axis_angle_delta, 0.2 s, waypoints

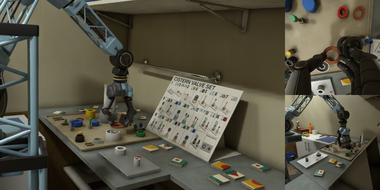R 404 -536 69, 0 0 -100, -8 -100 0, 38, tips 0 -30 175, 30 35 177, 0 32 178, -30 27 177. Base. Camera -818 -86 447, 89 -41 -19, -40 -91 6

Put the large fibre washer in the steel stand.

position: -4.0 0.5 1.9; rotation: 0.08 0.00 1.00 9.0; gripper: 2.3; thumb: 0.0 0.2 -0.1; index: 0.0 -0.1 0.0; middle: 0.0 -0.3 -0.1; ring: 0.0 0.0 0.0
base: 0.0 0.0 0.0
